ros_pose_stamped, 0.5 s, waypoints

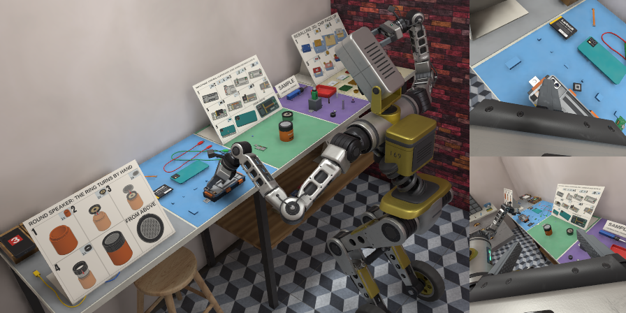R 325 -287 365, 47 82 -34, 87 -50 0, 110. L 415 581 62, 52 44 -73, 65 -76 0, 0. Base. Camera -895 1369 1125, 69 -49 -53, -64 -76 -13
right_pose: {position: {x: 0.3251, y: -0.2865, z: 0.3651}, orientation: {x: -0.708, y: -0.409, z: -0.499, w: 0.288}}
right_gripper: {position: 0.1100}
left_pose: {position: {x: 0.4155, y: 0.5812, z: 0.0615}, orientation: {x: -0.873, y: -0.323, z: -0.343, w: 0.128}}
left_gripper: {position: 0.0000}
base: {forward: 0.0000, left: 0.0000, turn_left: 0.000}

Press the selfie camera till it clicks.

right_pose: {position: {x: 0.3252, y: -0.2865, z: 0.3650}, orientation: {x: -0.708, y: -0.409, z: -0.499, w: 0.288}}
left_pose: {position: {x: 0.4025, y: 0.5812, z: 0.0590}, orientation: {x: -0.782, y: -0.460, z: -0.362, w: 0.215}}
left_gripper: {position: 0.0003}
